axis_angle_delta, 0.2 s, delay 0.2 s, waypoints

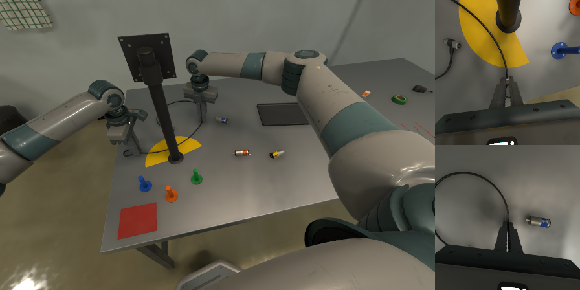R 728 -225 15, 1 0 -100, -66 -75 -1, 4. L 658 74 15, 1 0 -100, -93 38 -1, 11. Base. Head -24 50. Camera 128 -32 583, 59 -26 -77, -40 -92 0

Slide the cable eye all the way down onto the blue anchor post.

right position: -0.2 -0.4 0.0; rotation: 0.00 0.00 -1.00 5.4; gripper: 0.0
left position: -4.5 -0.2 0.0; rotation: -0.01 0.02 1.00 21.0; gripper: 0.0
base: 0.0 0.0 0.0
